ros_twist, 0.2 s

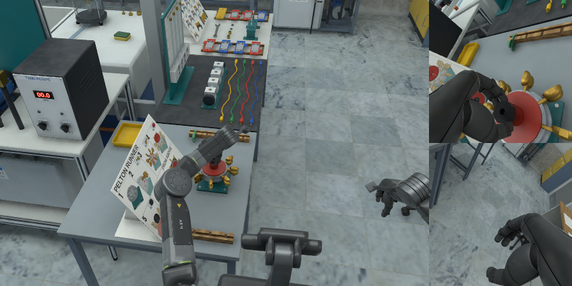R 439 -323 256, 0 0 -100, 100 0 0, 43, tips 15 18 125, 23 75 126, 7 76 126, -10 40 66, -21 39 59. L 699 260 134, -1 2 -100, -71 -70 -1, 30, tips 14 -22 124, 24 -67 125, 7 -66 126, -10 -43 56, -22 -42 51. Base. Camera -400 53 1210, 74 13 -66, 16 -99 -2

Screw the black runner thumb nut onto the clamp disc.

right_twist: {linear: {x: 0.000, y: 0.000, z: 0.000}, angular: {x: 0.00, y: 0.00, z: 0.00}}
right_gripper: {position: 0.043}
right_thumb: {thumb_x: 0.000, thumb_y: 0.000, thumb_z: 0.000}
right_index: {index_x: 0.000, index_y: 0.000, index_z: 0.000}
right_middle: {middle_x: 0.000, middle_y: 0.000, middle_z: 0.000}
right_ring: {ring_x: 0.000, ring_y: 0.000, ring_z: 0.000}
right_little: {little_x: 0.000, little_y: 0.000, little_z: 0.000}
left_twist: {linear: {x: 0.002, y: -0.002, z: -0.016}, angular: {x: 0.00, y: 0.00, z: 0.00}}
left_gripper: {position: 0.015}
left_thumb: {thumb_x: 0.000, thumb_y: 0.000, thumb_z: 0.000}
left_index: {index_x: 0.000, index_y: 0.000, index_z: 0.000}
left_middle: {middle_x: 0.000, middle_y: 0.000, middle_z: 0.000}
left_ring: {ring_x: 0.000, ring_y: 0.000, ring_z: 0.000}
left_little: {little_x: 0.000, little_y: 0.000, little_z: 0.000}
cmd_vel: {linear: {x: 0.000, y: 0.000}, angular: {z: 0.00}}
